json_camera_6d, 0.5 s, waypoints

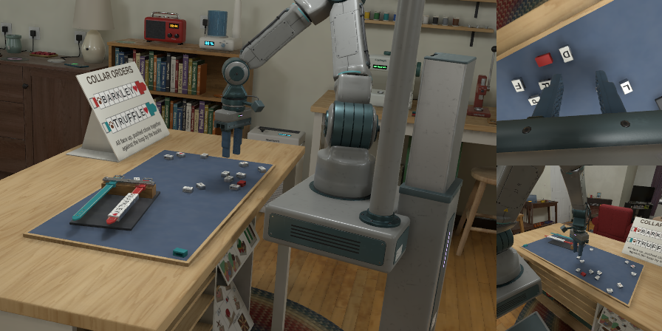R -47 -39 1801, -6 96 28, -58 19 -79, 38. Camera 601, 6 -96 -28
{"arm": {"position": [-0.047, -0.039, 1.801], "rotation": [0.810, 0.209, -0.548, -0.584, 0.193, -0.789], "gripper": 0.038}}

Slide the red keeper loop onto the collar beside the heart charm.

{"arm": {"position": [-0.014, 0.007, 1.870], "rotation": [0.916, 0.162, -0.366, -0.397, 0.237, -0.887], "gripper": 0.038}}
